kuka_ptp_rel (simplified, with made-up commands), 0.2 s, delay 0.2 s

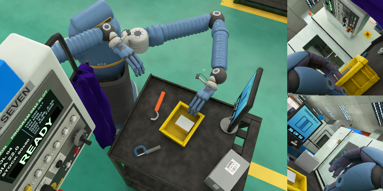R joints 137 15 -73 129 -123 86 -83, 411 220 250, 55 35 -76, 67 36 65, 55, tips 15 6 144, 23 76 142, 6 76 142, -10 77 137. L joints 101 104 -83 124 155 -29 -60, 560 476 37, 53 -50 -69, -49 48 -73, 39, tips 16 -12 144, 23 -66 142, 6 -66 142, -11 -67 138. Torso joints 229. Camera 1057 198 1209, -47 3 -88, 12 99 -3

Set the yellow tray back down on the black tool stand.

R: PTP_REL {A1 -0.02, A2 0.10, A3 0.02, A4 0.08, A5 0.00, A6 0.00, A7 0.02}
R: GRIP(54.5)
L: PTP_REL {A1 -3.66, A2 0.36, A3 9.49, A4 -0.91, A5 -8.57, A6 -4.81, A7 12.92}
L: GRIP(53.8)
L: SET_thumb({thumb_x -0.8, thumb_y -12.5, thumb_z 3.0})
